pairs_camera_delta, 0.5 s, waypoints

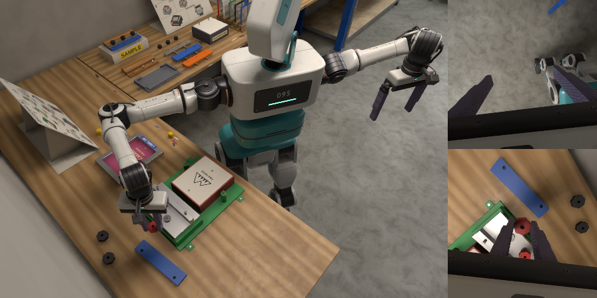R -222 243 987, 1 67 74, -100 -1 3, 34. L 572 -127 1076, 2 66 75, -96 23 -18, 128. Base. Camera 1026, -2 -66 -75

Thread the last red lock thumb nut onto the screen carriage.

R: position x=+25 y=-31 z=+60 rotation rx=+0.3 ry=-11.4 rz=-13.7 grip=-10
